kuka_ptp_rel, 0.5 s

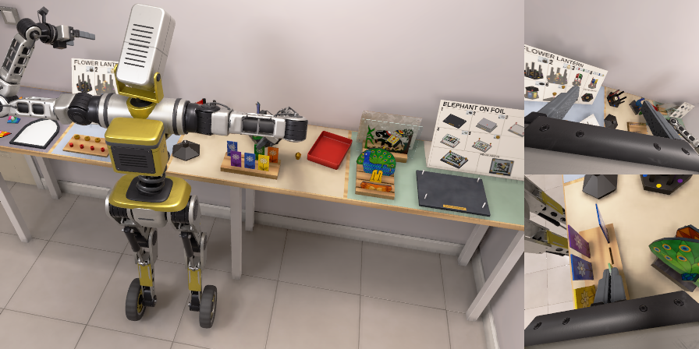R joints 71 97 -99 105 -57 60 -95, 298 -384 107, 5 56 -83, 100 -9 0, 2. L joints 6 83 58 124 -66 86 40, 325 308 529, 74 -45 -51, -26 -88 40, 110. Torso joints 460. Base. Camera -1220 -496 1376, 73 5 -69, 9 -100 3

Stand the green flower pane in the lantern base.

R: PTP_REL {A1 4.33, A2 3.93, A3 11.50, A4 5.47, A5 -0.61, A6 11.65, A7 11.04}
R: GRIP(0.0)
